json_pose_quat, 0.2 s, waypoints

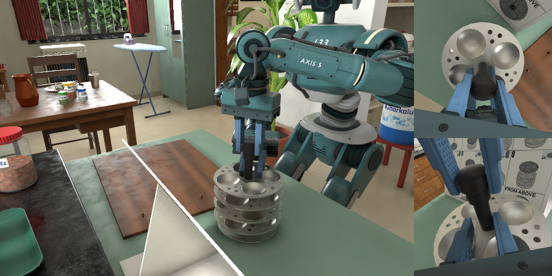R 538 274 938, 65 69 -31, 73 -68 0, 28. L 547 277 1000, 0 0 -100, 49 -87 0, 32. Base. Camera 911 763 1270, -44 -82 -38, -88 48 -3
{"right": {"position": [0.538, 0.274, 0.938], "rotation": [0.233, -0.743, -0.322, -0.538], "gripper": 0.028}, "left": {"position": [0.547, 0.277, 1.000], "rotation": [0.000, 0.968, 0.252, 0.000], "gripper": 0.032}, "base": [0.000, 0.000, 0.000]}

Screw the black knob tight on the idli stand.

{"right": {"position": [0.540, 0.272, 0.925], "rotation": [0.227, -0.758, -0.317, -0.523]}, "left": {"position": [0.548, 0.279, 0.999], "rotation": [0.000, 0.992, 0.129, 0.000], "gripper": 0.000}}
